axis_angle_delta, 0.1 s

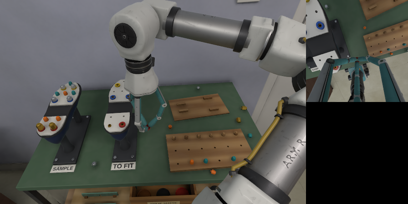R 460 -138 161, 1 0 -100, -73 -68 -1, 7, tips 0 -9 198, 9 5 198, -9 5 199. Base. Camera 87 -177 590, 74 3 -67, -2 -100 -6

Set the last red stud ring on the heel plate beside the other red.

position: -1.4 4.7 3.8; rotation: 0.00 0.14 0.99 4.0; gripper: 0.0; thumb: 0.0 1.0 -0.4; index: -1.3 -0.7 -0.6; middle: 1.3 -0.8 -0.6
base: 0.0 0.0 0.0
